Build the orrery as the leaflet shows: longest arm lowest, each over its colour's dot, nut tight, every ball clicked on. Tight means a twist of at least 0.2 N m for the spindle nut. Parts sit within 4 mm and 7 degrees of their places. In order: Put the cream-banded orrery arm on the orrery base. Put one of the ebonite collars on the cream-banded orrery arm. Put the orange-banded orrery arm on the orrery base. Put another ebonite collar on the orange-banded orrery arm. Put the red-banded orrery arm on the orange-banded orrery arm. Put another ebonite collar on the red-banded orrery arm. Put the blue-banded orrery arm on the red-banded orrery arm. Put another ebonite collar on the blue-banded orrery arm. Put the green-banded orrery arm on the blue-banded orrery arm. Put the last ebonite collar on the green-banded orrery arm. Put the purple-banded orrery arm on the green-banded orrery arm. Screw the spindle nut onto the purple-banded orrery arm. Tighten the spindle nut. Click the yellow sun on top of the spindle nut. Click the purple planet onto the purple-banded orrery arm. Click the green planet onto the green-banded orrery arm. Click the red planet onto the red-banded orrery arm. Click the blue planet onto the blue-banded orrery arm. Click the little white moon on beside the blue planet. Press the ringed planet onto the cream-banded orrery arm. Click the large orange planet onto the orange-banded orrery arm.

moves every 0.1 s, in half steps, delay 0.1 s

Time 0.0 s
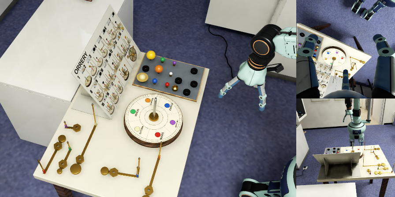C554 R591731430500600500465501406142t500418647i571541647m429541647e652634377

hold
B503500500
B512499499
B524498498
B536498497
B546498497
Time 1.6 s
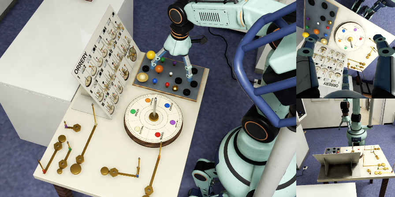C554 R530731461501600500462501407142t500418647i571541647m429541647e592634405

B517499498
hold
hold
hold
hold
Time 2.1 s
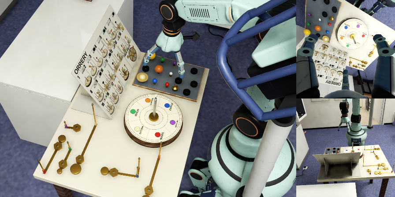C554 R526731464500600500462501408142t500418647i571541647m429541647e584634409

hold
hold
hold
R487506489500514500500t500502500i498499500m502499500
R472512478500530500500t500512500i490494500m510494500
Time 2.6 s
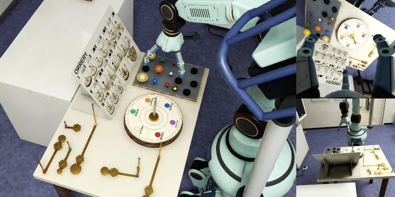C554 R525731463500600500460501408142t500418647i571541647m429541647e585634409

R458518466500544500500i490494500m510494500
R450520457500556500500t500510499i491495499m509495499
R446522452498560501500t500506499i491495499m509495499
R443524452498560501500t500505500i490495500m510495500
R445524454498560501500t500505500i489494500m511494500
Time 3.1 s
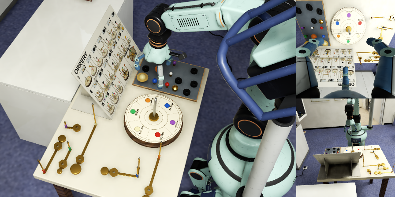C554 R513736453501600501423501436113t500434646i555532646m445532646e580635411

R446522455500560500500t500507500i489494500m511494500
R446522455500560500500t500508500i490494500m510494500
R445524454500562503500t500509500i490494500m510494500
R445524454500562503500t500509500i490494500m510494500
R445524454498560501500t500509500i491494500m509494500
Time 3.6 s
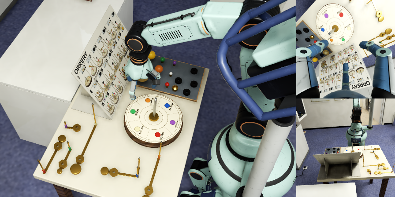C554 R498742440501600501401501488082t500445646i540523647m460523647e571638414

R445522454498560501500t500508500i496497500m504497500
R446522455498562501500t500512500i497498500m503498500
R445524454498562501500t500501500
R445524454500560503500t500508498i486492496m514492496
R445522454501560502500t500505500i499500500m501500500
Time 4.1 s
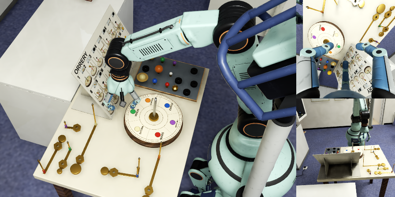C554 R483749427501600500410501543063t500457646i533518647m467518647e558642414

R446522455500560500500t500504501
R446524455498560501500t500502501
R446524455500560503500
R445524454500562503500
R443524452498562501500
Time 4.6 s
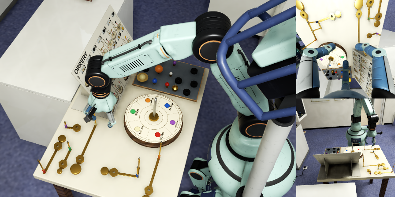C554 R468755415500600501447500585058t500463647i532519647m468519647e545649411

R445522454498560501500
R445522454500560500500
R445524454500560500500
R445528454501560502500
R445538454500560503500
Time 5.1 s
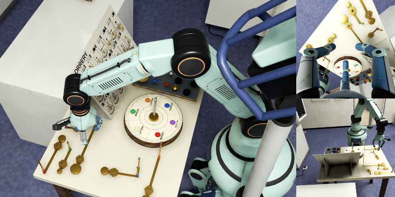C554 R453762402501600500502500600058t500463647i532519647m468519647e532659407

R446550455498560501500
R454564464498550501500
R466578473501538502500
R480586482501522502500
R490590493500510503500
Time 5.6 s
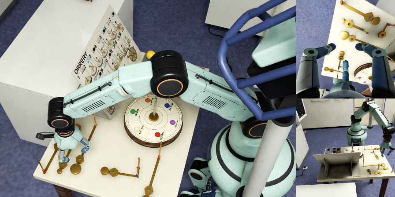C554 R441778392501600500545499589058t500463647i532519647m468519647e519674401

R497592500498504501500
R500588500
R500574500
R500554500
R500530500
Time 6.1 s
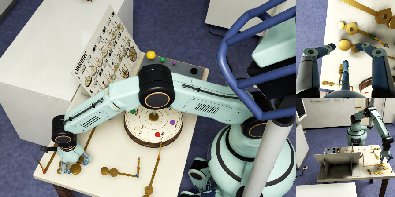C554 R440801391501600500548500588058t500463647i532519647m468519647e511687400

hold
hold
hold
R502502499
R499504496
R498506494501502502500
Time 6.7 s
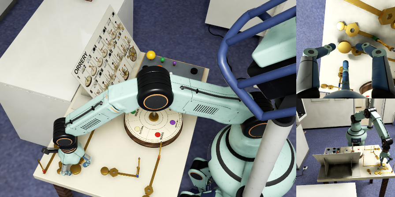C554 R440803391500600500548500588058t500463647i532519647m468519647e510690400

R498508497
R499510498
R499510498
R499510498
R500510500
